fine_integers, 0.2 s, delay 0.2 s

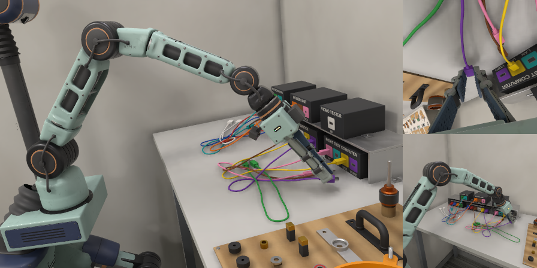R 718 -185 49, 54 -22 -81, 38 93 0, 19. Base. Camera 464 -976 444, -2 95 -32, 99 -3 -14
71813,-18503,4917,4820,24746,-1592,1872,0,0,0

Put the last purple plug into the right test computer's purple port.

72523,-17191,5188,973,25125,-317,0,3,1,0
